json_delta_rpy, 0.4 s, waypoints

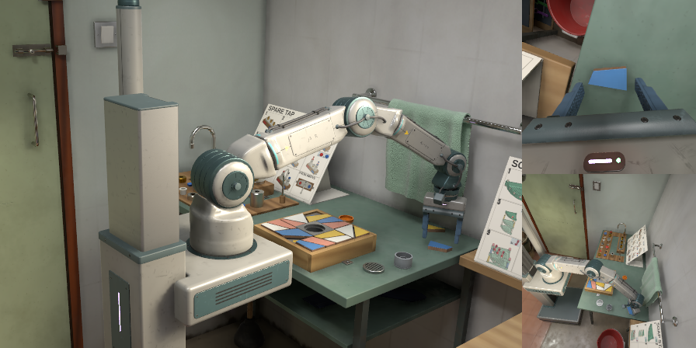R 733 -166 39, 4 2 -100, -41 91 0, 78. Base. Camera -771 -1030 717, 65 70 -29, 74 -67 3

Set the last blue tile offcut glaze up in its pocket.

{"arm": {"position": {"x": 3.4, "y": -2.4, "z": -19.2}, "rotation": {"roll": -1.1, "pitch": 2.1, "yaw": -0.3}}, "base": {"forward": 0.1, "left": 0.0, "turn_left": 0.0}}
